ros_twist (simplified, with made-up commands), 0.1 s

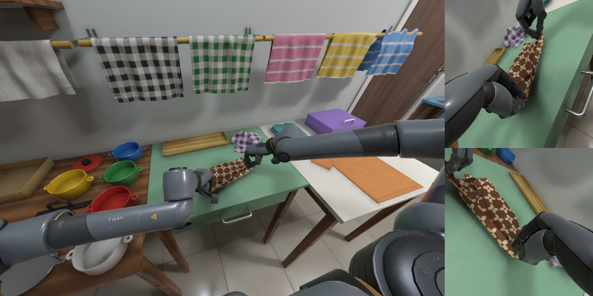R 539 -288 824, 3 4 -100, 81 58 5, 0, tips 19 48 120, 24 56 124, 6 48 122, -14 43 57. L 463 -67 831, 4 -2 -100, -84 54 -4, 0, tips 17 -44 121, 24 -56 124, 6 -53 122, -14 -43 56. Base. Head -17 40. Camera 131 -26 1319, 73 -23 -64, -30 -95 0

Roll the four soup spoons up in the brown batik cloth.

right_twist: {linear: {x: 0.023, y: 0.004, z: 0.035}, angular: {x: -0.12, y: 0.11, z: 0.08}}
right_gripper: {position: 0.000}
right_thumb: {thumb_x: 0.000, thumb_y: 0.000, thumb_z: 0.000}
right_index: {index_x: 0.000, index_y: 0.000, index_z: 0.000}
right_middle: {middle_x: 0.000, middle_y: 0.000, middle_z: 0.000}
right_ring: {ring_x: 0.000, ring_y: 0.000, ring_z: 0.000}
left_twist: {linear: {x: 0.027, y: 0.008, z: 0.040}, angular: {x: 0.03, y: 0.03, z: 0.00}}
left_gripper: {position: 0.000}
left_thumb: {thumb_x: 0.000, thumb_y: 0.000, thumb_z: 0.000}
left_index: {index_x: 0.000, index_y: 0.000, index_z: 0.000}
left_middle: {middle_x: 0.000, middle_y: 0.000, middle_z: 0.000}
left_ring: {ring_x: 0.000, ring_y: 0.000, ring_z: 0.000}
cmd_vel: {linear: {x: 0.000, y: 0.000}, angular: {z: 0.00}}
head: {pan: 0.00, tilt: 0.00}
